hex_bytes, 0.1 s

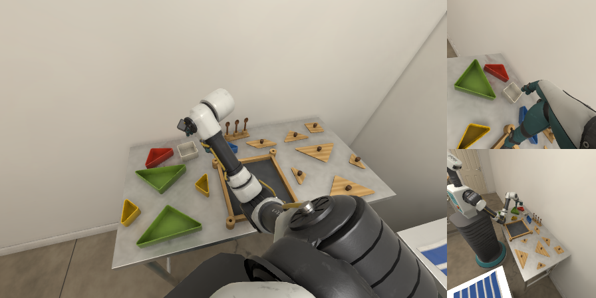R -93 463 483, 0 100 0, -64 0 77, 96, tips 15 -12 123, 23 106 124, 6 106 125, -10 40 66, -22 39 60. Base. Head -40 46. Camera 1530, 0 72 69, 100 0 0

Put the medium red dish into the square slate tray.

83386B83F7EA7ED7E32CE800800800800800800800800800800800800800800800800800800800800
